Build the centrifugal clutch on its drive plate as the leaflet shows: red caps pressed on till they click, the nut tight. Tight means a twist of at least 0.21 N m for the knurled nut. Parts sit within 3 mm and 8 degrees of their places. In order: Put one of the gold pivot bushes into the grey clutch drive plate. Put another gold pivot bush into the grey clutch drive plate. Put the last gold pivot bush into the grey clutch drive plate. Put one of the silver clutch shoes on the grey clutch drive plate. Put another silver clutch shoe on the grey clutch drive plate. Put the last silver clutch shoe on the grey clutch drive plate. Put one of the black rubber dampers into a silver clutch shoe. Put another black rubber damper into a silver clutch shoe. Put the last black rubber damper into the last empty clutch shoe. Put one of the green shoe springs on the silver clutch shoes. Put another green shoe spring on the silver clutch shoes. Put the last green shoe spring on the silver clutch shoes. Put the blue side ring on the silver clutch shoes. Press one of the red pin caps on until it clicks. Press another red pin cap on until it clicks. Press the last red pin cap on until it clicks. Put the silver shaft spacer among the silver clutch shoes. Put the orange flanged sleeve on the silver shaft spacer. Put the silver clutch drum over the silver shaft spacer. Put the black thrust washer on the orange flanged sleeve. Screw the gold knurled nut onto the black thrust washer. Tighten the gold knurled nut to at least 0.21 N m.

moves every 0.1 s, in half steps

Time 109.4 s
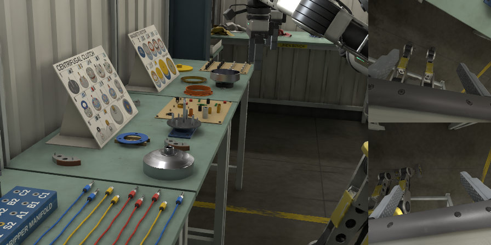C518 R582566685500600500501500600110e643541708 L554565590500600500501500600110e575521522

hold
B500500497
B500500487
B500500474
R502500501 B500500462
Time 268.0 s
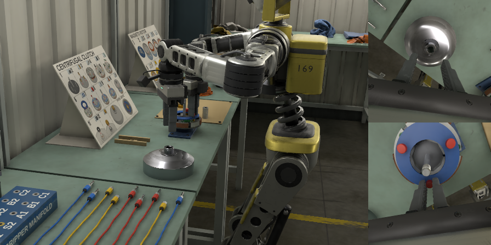C518 R513622652500600500558500582012e523574723 L494607572499600500470500595046e537556513

R500508500
R500510500
R500512500
R500514500
hold
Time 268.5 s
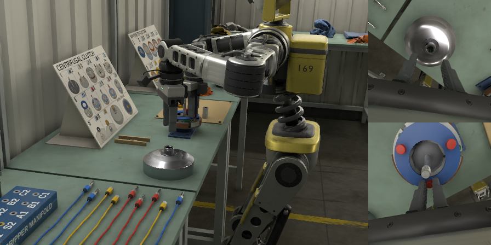C518 R513623652500600500558500582012e523575724 L495607572499600500470500595046e537556513

hold
R500508500
R500502500
R500500500
R500498500
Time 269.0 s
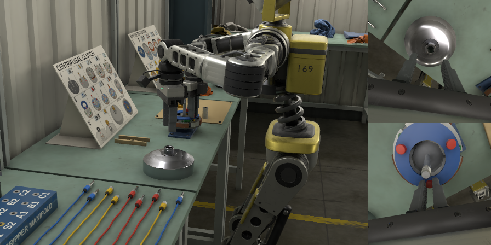C518 R513623652500600500558500582012e523575724 L494608572499600500470500595046e537556513

hold
hold
R500498500500500500510
R500498500500500500508
R500486500
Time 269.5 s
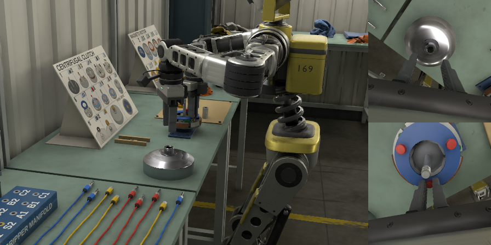C518 R513623652500600500558500582012e523575724 L494607572499600500470500595046e537556513

R502472504
R508466525
R515476551500500500518
R521486575
R525496586
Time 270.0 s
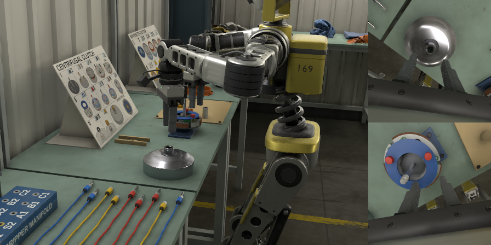C518 R516617664499600499558501582038e528571733 L494607572499600500470500595046e537556513

R527504587
R525510589
R525512589
R524516587
R525520580
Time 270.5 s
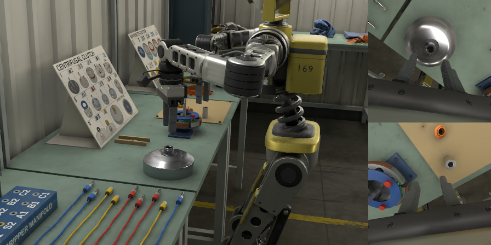C518 R523620688499600499558501582038e548571753 L494607572499600500470500595046e537556513

R521522572
R515524551
R509522530
R504514514
hold
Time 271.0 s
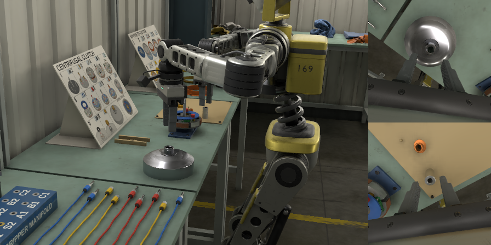C518 R526625698500600499558501582038e562570760 L494607572499600500470500595046e537556513

hold
hold
R500510500
R501520498
R501524498
R501522498
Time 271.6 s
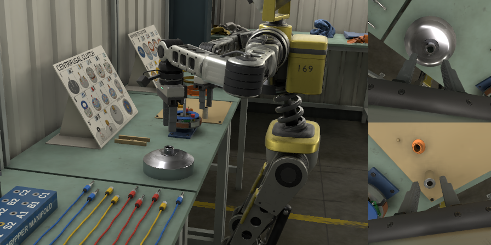C518 R526629698500600500558500582038e562572760 L494607572499600500470500595046e537556513

R500518500
R500514500
hold
hold
R500500500
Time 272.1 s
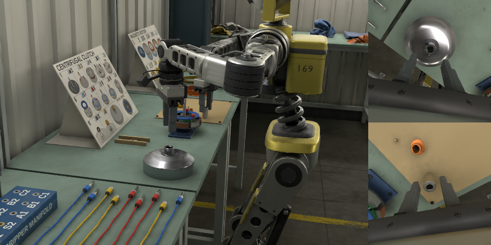C518 R526631697500600500558500582038e563573760 L494607572499600500470500595046e537556513

R500500500500500500462
hold
hold
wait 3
R500488500
R500472497
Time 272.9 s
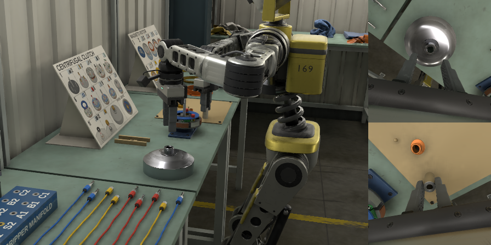C518 R526630697500600500558500582021e563573760 L494607572499600500470500595046e537556513

R491454482
R480444465
R470438449
R464436437
R461438431e413472448
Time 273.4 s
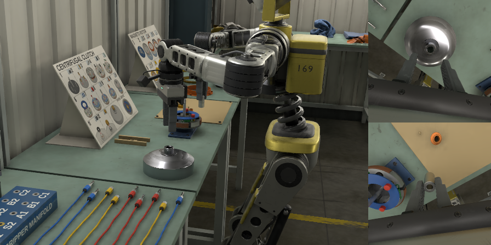C518 R520616687500600500558500582021e548569753 L494607572499600500470500595046e537556513

R462442430
R461444428e425454440
R459446427e431446435
R459454427e440456432
R464464431
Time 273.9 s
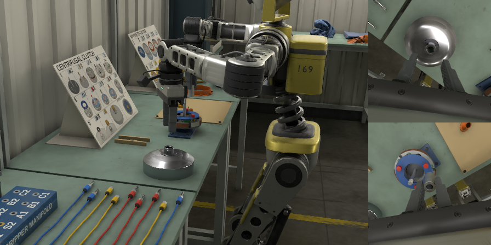C518 R510601668500600500558500582021e529558737 L494607572499600500470500595046e537557513

R471484447
R480500465
R490506484
hold
R500500500
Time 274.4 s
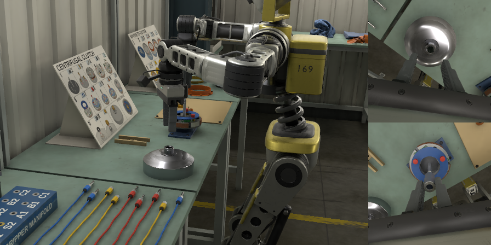C518 R506600660500600500558500582021e523557729 L494607572499600500470500595046e537557513

hold
hold
R500504500
R500508500
R500508500
R500508500
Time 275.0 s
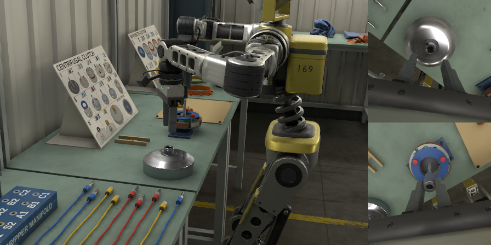C518 R505601660500600500558500582021e523557729 L494607572499600500470500595046e537557513

R500512500
R500518500
R500528500
R500538500
R500548500
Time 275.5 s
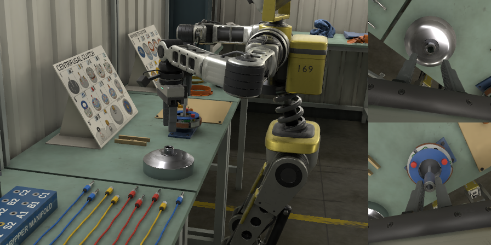C518 R505609660500600500558500582021e524561729 L494607572499600500470500595046e537557513

R500552500
R500550500
R502546501
R500538500
R500530500
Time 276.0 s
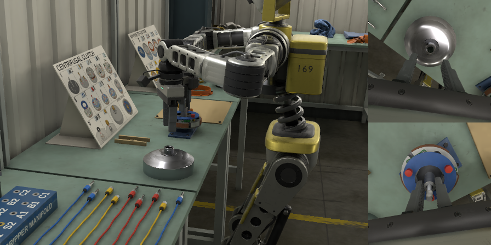C518 R505621660500600500558500582021e525567729 L494607572499600500470500595046e537557513

R500520500
R500514500
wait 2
R500500500
hold
R500500500500500500510
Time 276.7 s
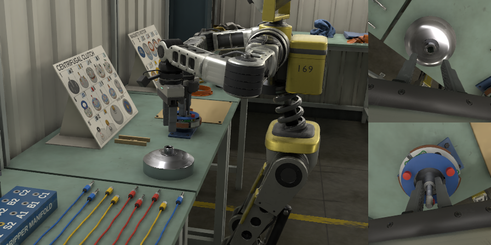C518 R505623660500600500558500582021e525569729 L494607572499600500470500595046e537557513

R500500500500500500507
hold
hold
R500496500
R500478500
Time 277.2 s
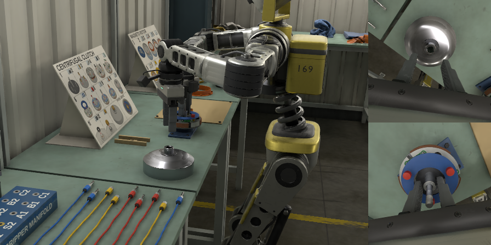C518 R505623660500600500558500582028e525569729 L494607572499600500470500595046e537557513

R500456500
R500436500
R502426504
R504434524
R507452548501500498504
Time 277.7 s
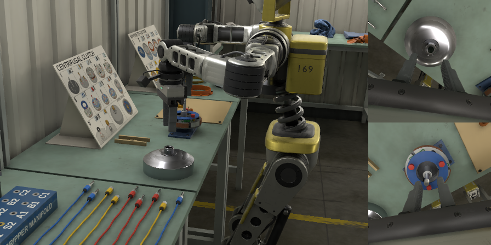C518 R506606663500600500558501582028e525561731 L494608572499600500470500595046e537557513

R511484574
R514514590500500500500
R515536595
R515546595
R514552592
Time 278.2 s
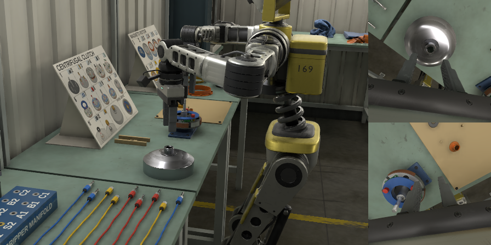C518 R509613687500600500558501582032e541563749 L494607572499600500470500595046e537557513

R514554587
R512558580
R511558571
R508552550
R505540528
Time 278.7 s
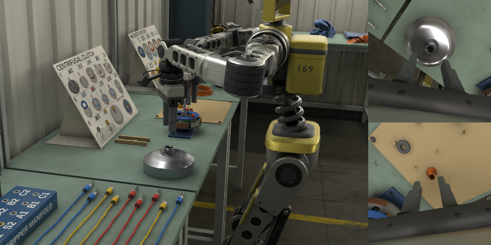C518 R512627704500600500558500582032e558568759 L494607572499600500470500595046e537557513

R502522510
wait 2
R500500500
R498502499
R500510500
R501518498
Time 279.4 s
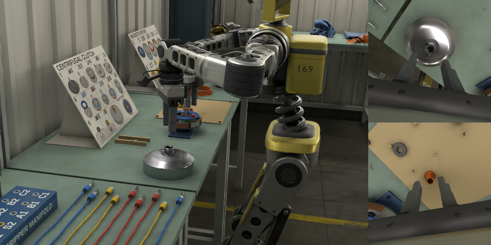C518 R512630705500600500558500582032e560569760 L494607572499600500470500595046e537557513

R503522500
R500522500
R500518500
R500514500
hold
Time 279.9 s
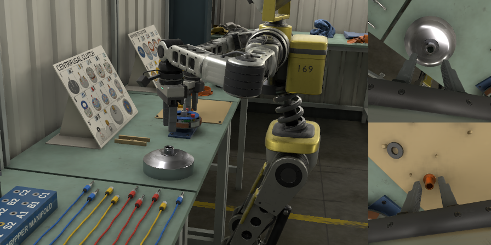C518 R512635705500600500558500582032e560572759 L494607572499600500470500595046e537557513

hold
R500500500500500500468
hold
hold
hold
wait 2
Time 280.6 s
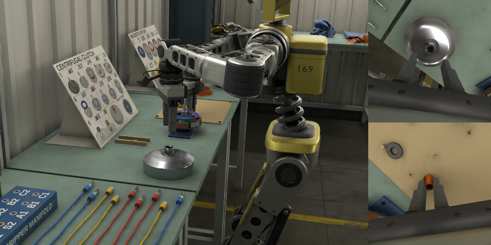C518 R512635705500600500558500582014e560572759 L494607572499600500470500595046e537557513

R500486500e497488500
R498472496e494482501
R497456479
R493444455
R490436437
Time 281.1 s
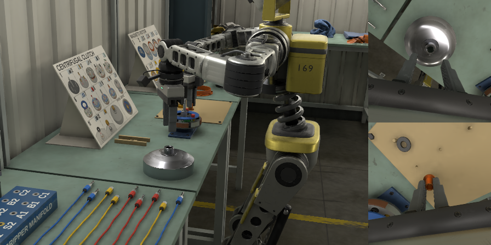C518 R512626701500600500558500582014e556568758 L494607572499600500470500595046e537556513

R487436424
R488438417
R488442415
R486444413
R486448413
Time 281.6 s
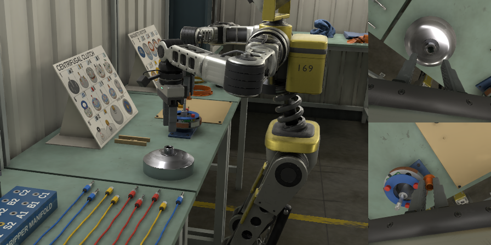C518 R509610679500600500558500582014e536563745 L494607572499600500470500595046e537556513

R486454413
R487464419
R490484437
R493502458
R497508479
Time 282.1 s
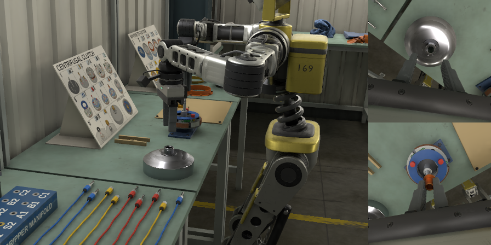C518 R506603660500600500558500582014e524560729 L494608572499600500470500595046e537556513

hold
hold
hold
R500504500
R500506500
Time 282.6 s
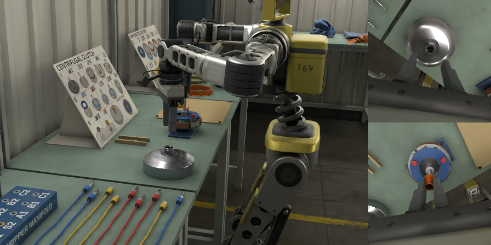C518 R506604660500600500558500582014e523560729 L494607572499600500470500595046e537556513

R500508500
R500510500
R500514500
R500518500
R500526500
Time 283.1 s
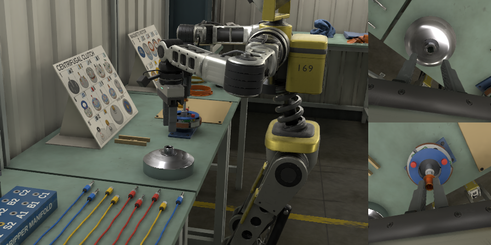C518 R506608660500600500558500582014e524562729 L494607572499600500470500595046e537556513

R500532500
R500536500
R500532500
R500524500
R500514500
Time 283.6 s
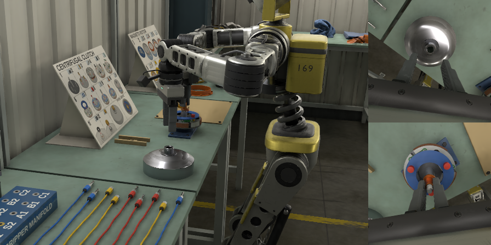C518 R506616660500600500558500582014e524566729 L494607572499600500470500595046e537556513

R500506500
hold
hold
R500500500500500500510 L500526500
R500498500 L500550500
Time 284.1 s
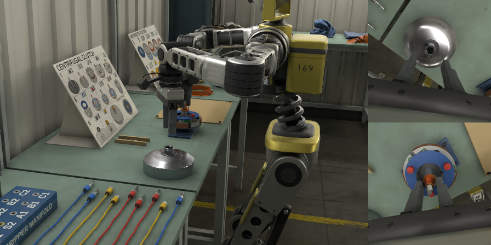C518 R506616660500600500558500582024e524567729 L494611572499600500470500595046e537556513

R500482500 L500556500
R500462500 L500546500
R500454500 L500528500
R502454504 L500510500500500500500
R499462530500494500500
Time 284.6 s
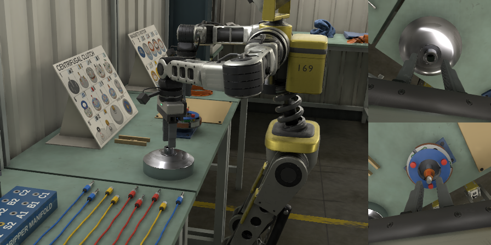C518 R506606660499600500557500582024e524562729 L494619572500600500470500595046e536557514

R496470559500486500516
R493480580500484500500
R492488592500484500500
R492494597501484498500
R492496597501484498500
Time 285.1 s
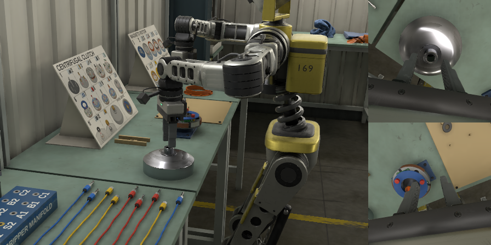C518 R504602683500600500545500590040e536560745 L494619572500600500470500595046e536557514

R492498597500486500500
R491500599500486500500
R491502599500486500500e564490545
R492502597502486501500e559492536 Le500502500
R492502597503484500500
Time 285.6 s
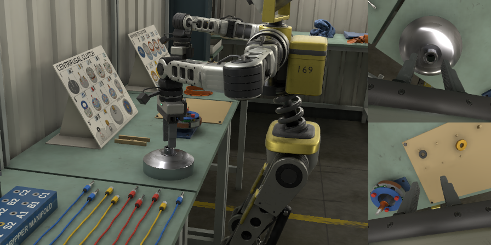C518 R501602709499600499532501595040e552559757 L494619572500600500470500595046e536558514

R492506597501484498500
R493514593500484500500
R494514583502484501500
R496516561502488501500
R497518539500490500500
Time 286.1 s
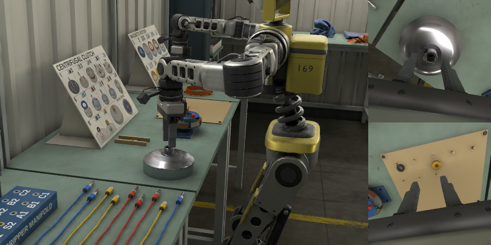C518 R500606730499600499520501598040e563560762 L494619572500600500470500595046e536557514

R497512519
hold
hold
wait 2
L499510502
L499520504
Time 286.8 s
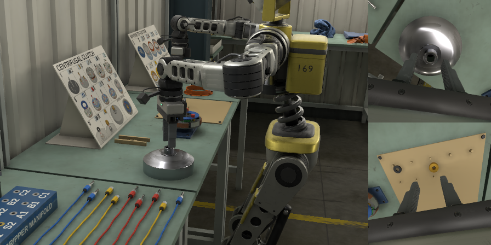C518 R499607732500600500518500598040e564561762 L494620572500600500470500595046e536557514

L500524503
L500524500
L500518500
L500514500
hold
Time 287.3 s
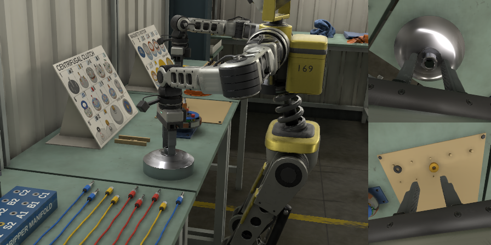C518 R499607731500600500518500598040e564560762 L494625573500600500470500595046e535558514

L500502500
hold
L500500500500500500460
L500500500500500500460
L500500500500500500472
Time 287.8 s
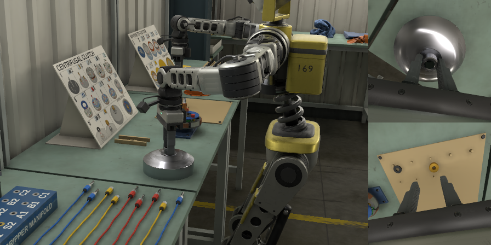C518 R499607731500600500518500598040e564561762 L494626573500600500470500595028e535558514

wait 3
L500494500
L500488500
L500480500
L499472502
L499468502
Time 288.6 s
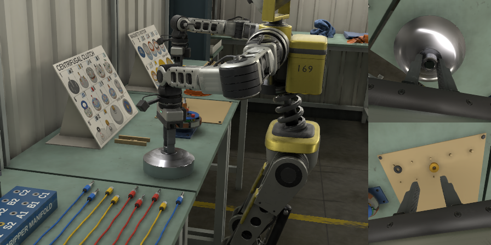C518 R499607731500600500518500598040e564561762 L494624572500600500470500595028e535557514

L499460502
L500468500
hold
L502492501
hold
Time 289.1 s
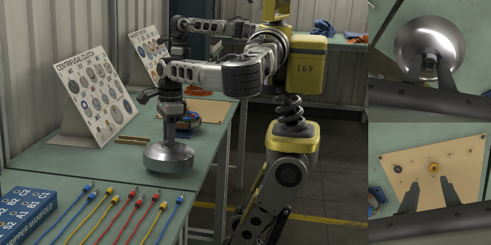C518 R499607731500600500518500598040e564560762 L494620573500600500470500595028e536557514

hold
hold
L503476518
L505460538
L507450563
Re499500502 L512448580e427488535
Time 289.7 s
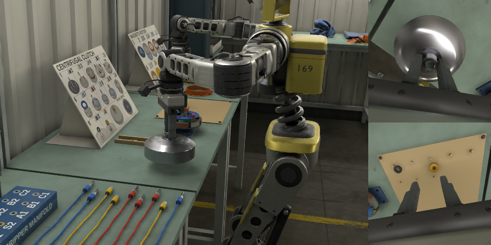C518 R499607731500600500518500598040e564560762 L495614580500600500470500595028e529557516

L514448590e415478546
L513450591e412476557
L513454594e411478567
L512454595e414476579
L512456595e421470585
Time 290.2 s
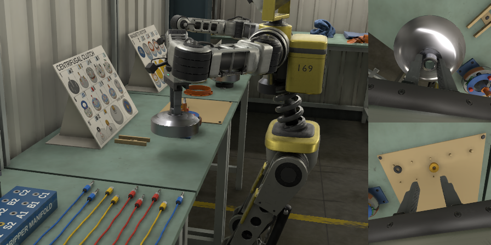C518 R499607731500600500518500598040e564560762 L498603604500600500470501595028e505552533

L513458594e432466592
L515458595e441466594
L513458597e450466598
L513460597e458470600
L513464597e468472601
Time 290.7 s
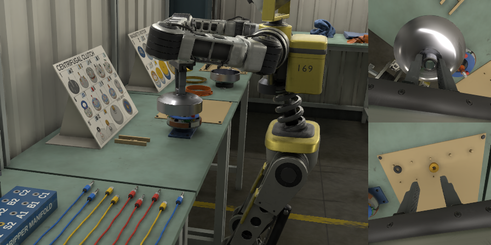C518 R499607732500600500518500598040e564560762 L502595629500600499470501595028e490544559

L513468597e477476603
L512470598e485476599
L513476594e493480596
L512486585e500484588
L509500565e500496562
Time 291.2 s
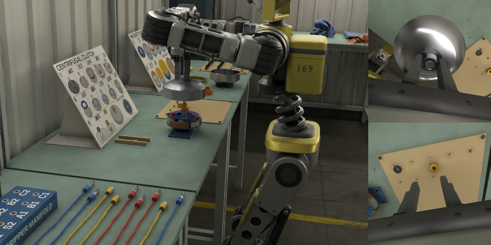C518 R499607732500600500518500598040e564560762 L505590655500600499470501595028e486539585

L504510539e501504537
L501506514e500504513
Le500500503
L501490498
hold
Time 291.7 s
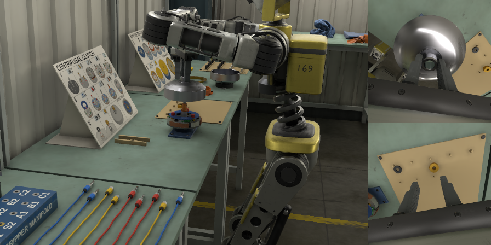C518 R499607731500600500518500598040e564560762 L506593660500600500470500595028e486540591

L500492500
hold
L500498500
L501514498501500498500
L501528498
